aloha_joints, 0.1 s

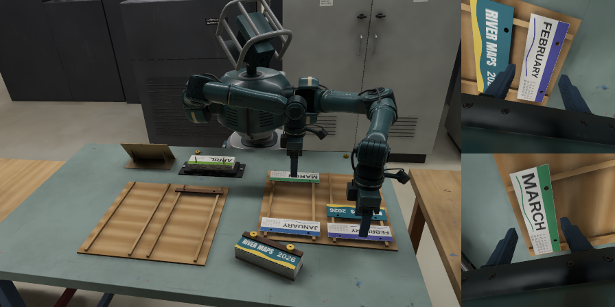R joints 120 -17 -100 77 -58 79 -2, 330 177 52, 1 0 -100, 100 1 1, 70. L joints 113 41 -116 60 -69 89 -74, 575 359 51, 0 -1 -100, 100 3 0, 70. Torso joints 251. Base. Camera 1318 209 696, -84 -21 -51, -20 98 -7
[1.974, 0.718, -2.029, 1.045, -1.210, 1.561, -1.287, 0.64, 2.087, -0.298, -1.750, 1.349, -1.014, 1.384, -0.038, 0.64, 0.251, 0.000, 0.000, 0.000]

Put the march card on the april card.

[1.975, 0.717, -2.028, 1.044, -1.209, 1.563, -1.287, 0.64, 2.089, -0.295, -1.750, 1.351, -1.013, 1.381, -0.039, 0.64, 0.249, 0.000, 0.000, 0.000]
